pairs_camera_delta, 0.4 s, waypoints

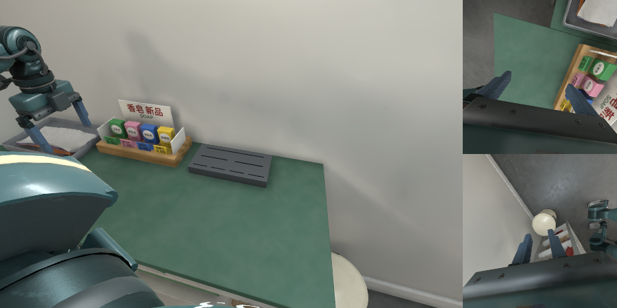R 457 169 270, 18 68 71, -60 65 -47, 32. L -418 -51 540, 0 76 65, 26 -62 74, 110. Base. Head 36 40. Camera 487, 0 -77 -64

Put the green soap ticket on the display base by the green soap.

done
